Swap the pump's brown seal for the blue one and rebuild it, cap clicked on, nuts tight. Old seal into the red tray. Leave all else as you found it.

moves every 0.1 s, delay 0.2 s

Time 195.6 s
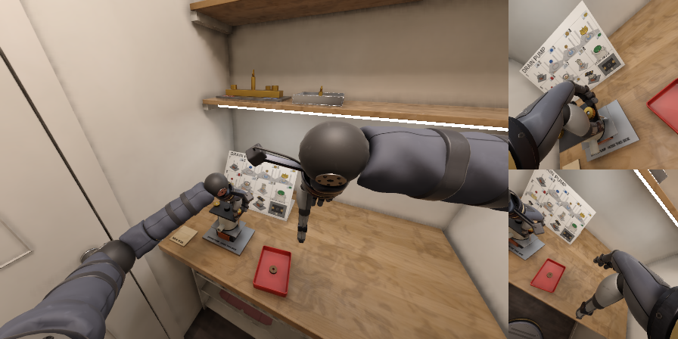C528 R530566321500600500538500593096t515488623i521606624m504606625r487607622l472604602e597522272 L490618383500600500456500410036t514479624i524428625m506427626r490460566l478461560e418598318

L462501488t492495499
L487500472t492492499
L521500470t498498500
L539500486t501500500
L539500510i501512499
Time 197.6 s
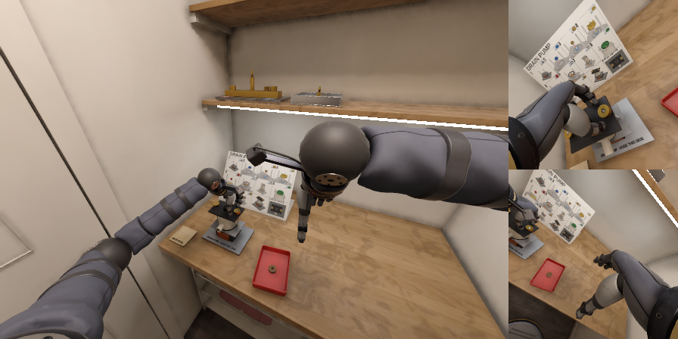C528 R531566321500600500538500593096t515488623i521606624m504606625r487607622l472604602e599522272 L479619383500600500456500410036t515479625i524428625m506428626r490460566l478461560e409596313

L539500510i501512499
L515499525
L480499529i500501500
L462501512
L461501488t491497500
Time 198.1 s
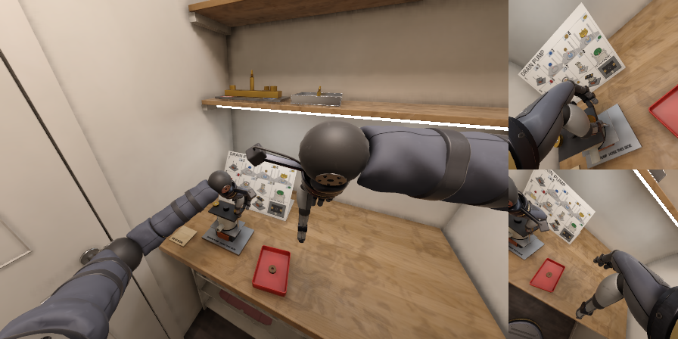C528 R530566321500600500538500593096t515488623i521606624m504606625r487607622l472604602e597522273 L488619386500600500455500410037t518480624i523429625m506428626r490460566l478461560e416597318

L485501473t489492500e473497485
L520501470t498498500
L539500486
L540500510t502500500i501511499
L516499525i501506500
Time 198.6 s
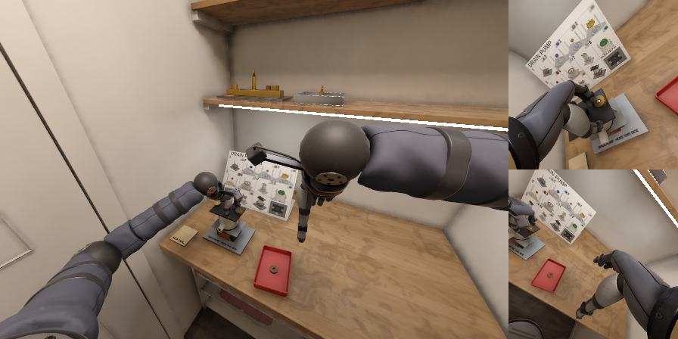C528 R531566321500600500538500593096t515488623i521606624m504606625r487607622l472604602e599522271 L484618379500600501457501410042t514478624i523419626m505424626r490460566l478461560e413597314

L481498529i500501500
L462500512
L461501487t491497500i500499500
L482501480t489491499
L512500490t497498499
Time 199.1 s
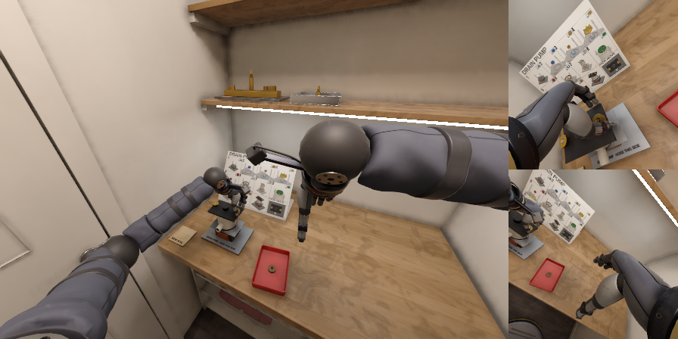C528 R530566321500600500538500593096t515488623i521606624m504606625r487607622l472604602e598522273 L481618387499600500456500410039t519482625i523429625m506428626r490460566l478461560e410595315

L525499501t500499500
L520499501t501501500
hold
hold
L497500500
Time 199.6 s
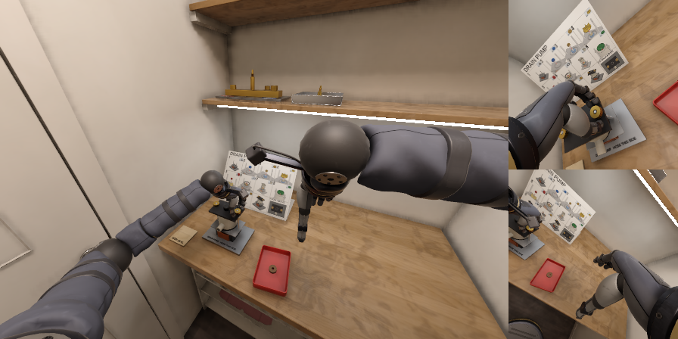C528 R530566321500600500538500593096t515488623i521606624m504606625r487607622l472604602e597522272 L484618383499600500456500410036t515478624i524428625m506428626r490460566l478461560e412596316

hold
L502500498
L507500487
L510500480
L515500498
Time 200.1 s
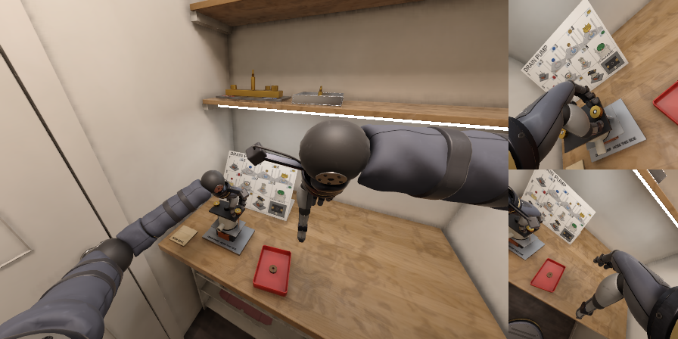C528 R530566321500600500538500593096t515488623i521606624m504606625r487607622l472604602e598522272 L485618383500600500456500410036t515479624i524428625m506428626r490460566l478461560e413597315

L514500523
L494500532
L471500524
L462500499
L470500477t489489499
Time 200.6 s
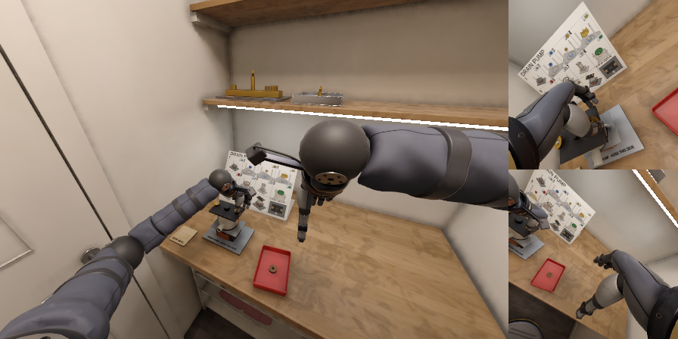C528 R530566321500600500538500593096t515488623i521606624m504606625r487607622l472604602e597522272 L487618387500600499455499411042t523485625i524428625m506428626r490460566l478461560e415596318

L502501468
L530499477t500499500
L541500499i501509499e528504515
L532500519i500512499
L497498529i500503500
